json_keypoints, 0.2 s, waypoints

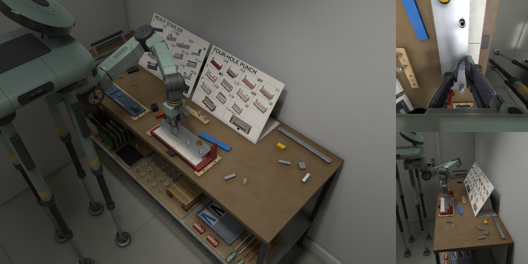R 427 -339 99, -2 0 -100, -100 -1 2, 14. Base. Camera -245 -1169 1201, 48 49 -73, 72 -70 0
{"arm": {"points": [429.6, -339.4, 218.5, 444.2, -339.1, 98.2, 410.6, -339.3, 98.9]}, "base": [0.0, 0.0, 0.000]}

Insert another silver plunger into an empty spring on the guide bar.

{"arm": {"points": [429.7, -339.5, 212.9, 437.5, -339.3, 92.7, 417.5, -339.5, 93.1]}, "base": [-0.1, -0.2, 0.000]}
